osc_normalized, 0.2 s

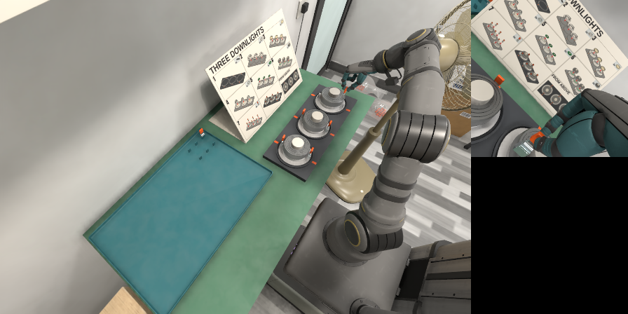R 302 -390 148, 5 1 -100, 100 -2 5, 0, tips 13 34 104, 14 47 105, 6 38 53. Base. Camera 238 287 688, 34 -38 -86, -80 -60 -5

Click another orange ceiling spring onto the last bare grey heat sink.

[-0.036, -0.171, -0.131, 0.000, 0.000, 0.000, 0.99, -0.004, -0.009, 0.004, 0.000, 0.000, 0.000, 0.000, 0.000, -0.006, 0.000, 0.000, 0.000]
